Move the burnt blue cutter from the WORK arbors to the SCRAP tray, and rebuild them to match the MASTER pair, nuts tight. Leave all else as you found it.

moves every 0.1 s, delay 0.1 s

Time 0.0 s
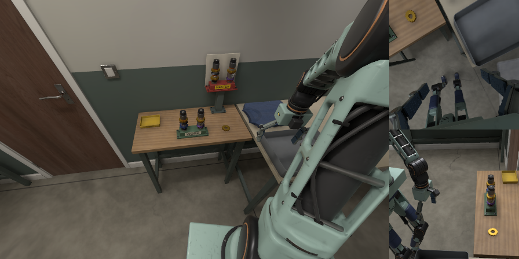C546 R586623350500600500600500491138e548506286

hold
B502502500
B507506500
B515512500
B523519500
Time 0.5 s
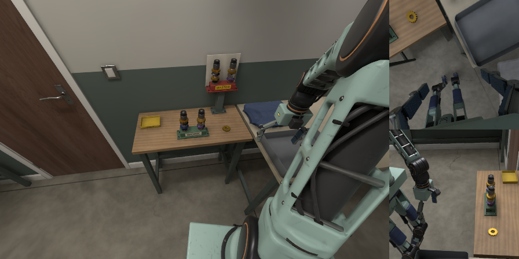C546 R586623350499600500600501491138e548506286

B529524500
B534529500
B537532500
B540534499
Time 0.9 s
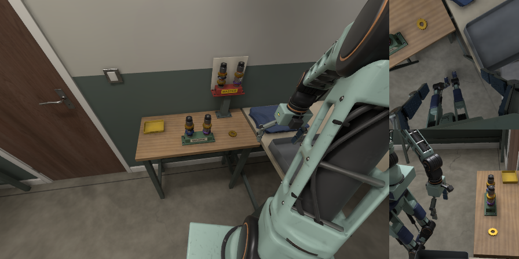C546 R586623350499600500600501491138e550506284

B542535499
B542535500
B540534500
B537532500
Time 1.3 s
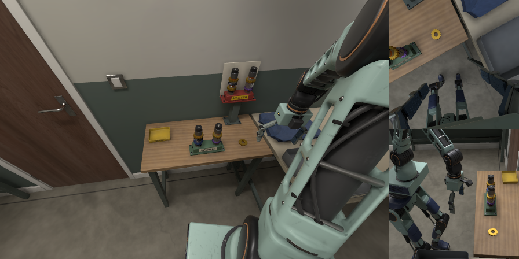C546 R586623350500600500600500491138e550506283

B533528500
B529524500
B523519499
B516513500
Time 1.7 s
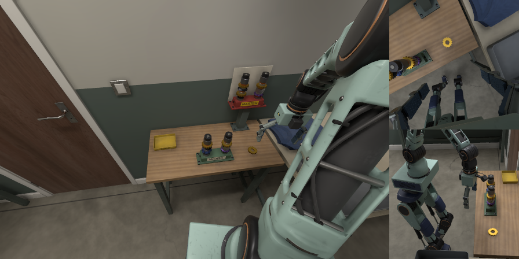C546 R586623350500600499600500491138e549506284

B508507500
hold
hold
hold
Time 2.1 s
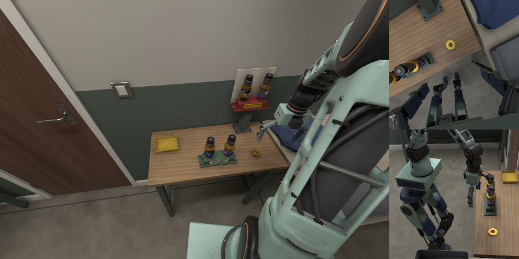C546 R586623350500600499600500491138e548506286

hold
hold
R492500501500510500460
R482499503500521500460
R468498506500534500460
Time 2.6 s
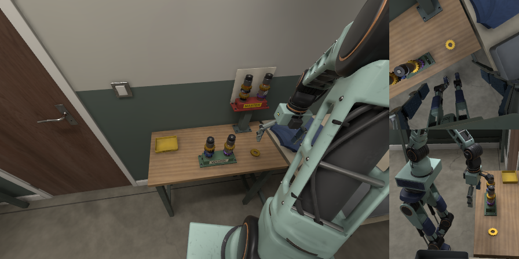C546 R585623350499600500599501486138e547506286

R456498508500545500460
R450498510500550500460
R449498509500551501460
R449498509501551501465
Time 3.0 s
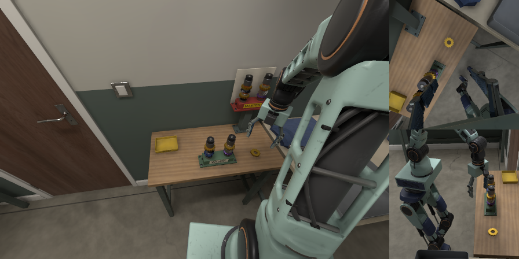C546 R565622354500600500566500425082e538504284

R449499509501550501500
R449498510500551501500
R449498510500551501500
R449498509500551501500
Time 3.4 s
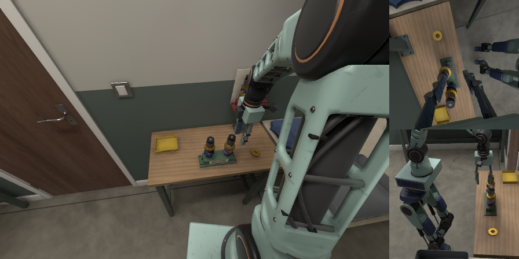C546 R543621358500600500497500400054e530504284

R450498509500551501500
R451498510500551501500
R453498509501549501500
R463499506501539500500
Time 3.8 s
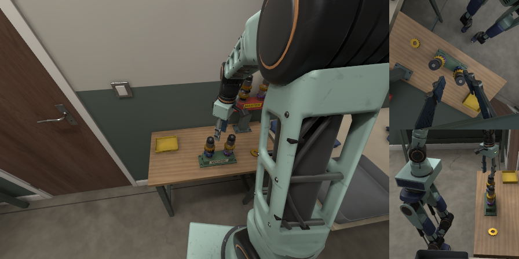C546 R524620361500600500436500423054e524505285

R476499504500528500500
R488499503500515501500
R497500501500505501500
hold
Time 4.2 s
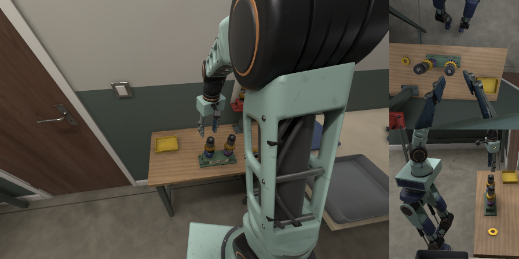C546 R512620363501600500410501457054e519506286

hold
R505506500
R510514500
R510525501
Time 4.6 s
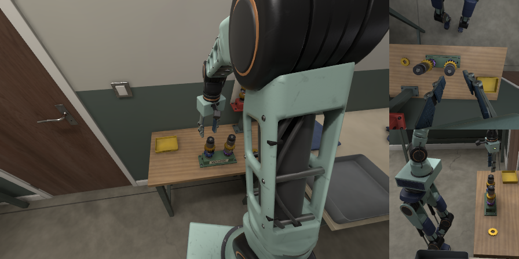C546 R514622363500600501410500457054e519506288

R508531501
R504527500
R502517500501500500460
R500508500501500500460
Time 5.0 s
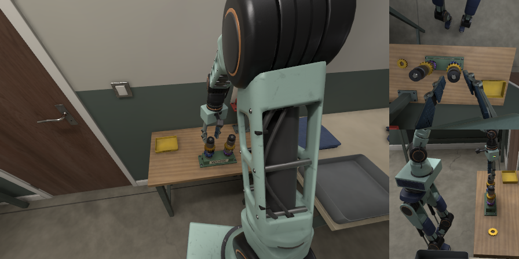C546 R517632363500600500410500457054e518509292

R500502500500500500460
R500500500500500500460
R499500500500500500466
hold
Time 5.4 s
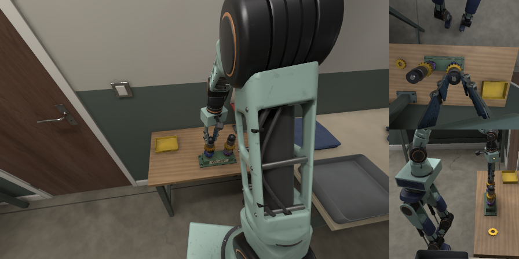C546 R517634363500600501409500458034e517509293

R499500500500496500500
R500500500500476500500
R500500500500454500500
R500499500500443500500
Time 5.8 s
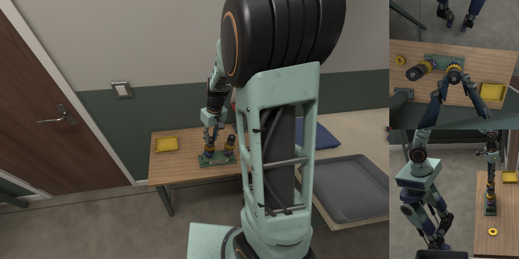C546 R517634363500600501417501445033e518509294

R500499500500441500500
R500499500500441499500
R500499500500441499500
R500499500500442499500
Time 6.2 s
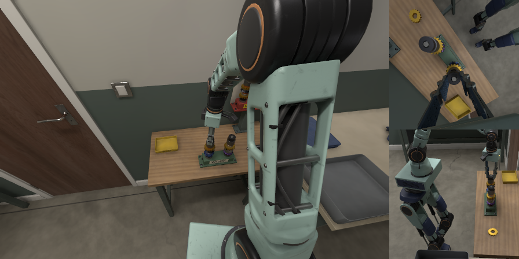C546 R517634363499600500488500401033e523509294

R500499500500440499500
R500499501500440499500
R500500501500442499500
R500500501500442499500
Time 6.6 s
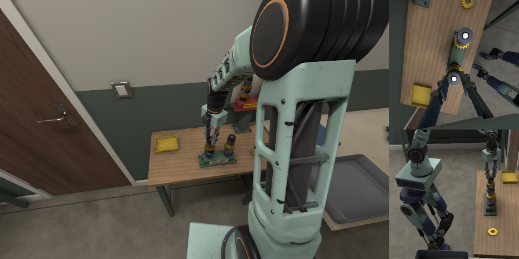C546 R517634363499600500569501427033e528509295

R500500501500441499500
R500500501500441499500
R500500501500440499500
R499500501500441499500
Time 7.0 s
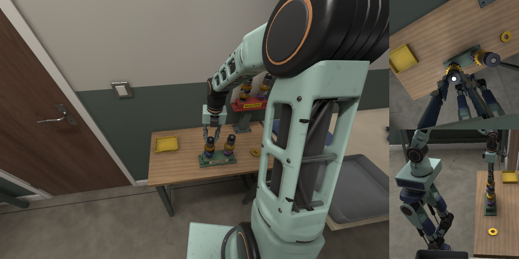C546 R517634363499600500600501506033e533509296

R499500501500442499500
R499500501500441499500
R499500501500440499500
R499500501500441499500
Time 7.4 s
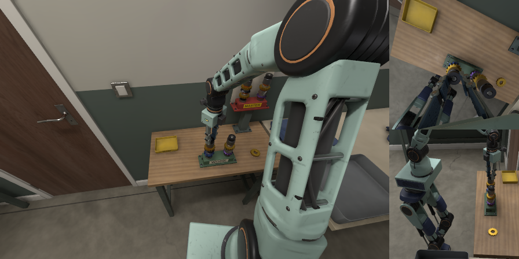C546 R517634363500600499559501580033e538510297

R499500500500442499500
R499500500500442500500e517504503
R499500500500441500500
R499500500499441500500
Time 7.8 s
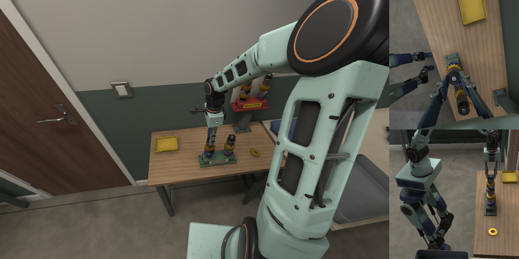C546 R517634363501600500476500597033e544511298

R499500500499442500500
R499501500499441500500
R500501500499444499500
R500501500499466499500
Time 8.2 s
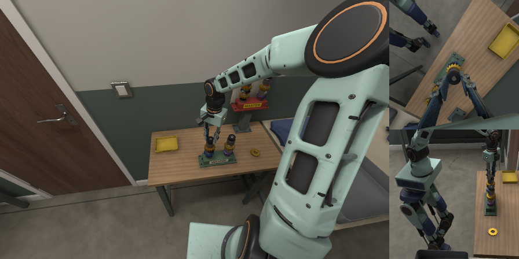C546 R517634363500600501406500534033e553514300

hold
R500501500500498500500
hold
hold
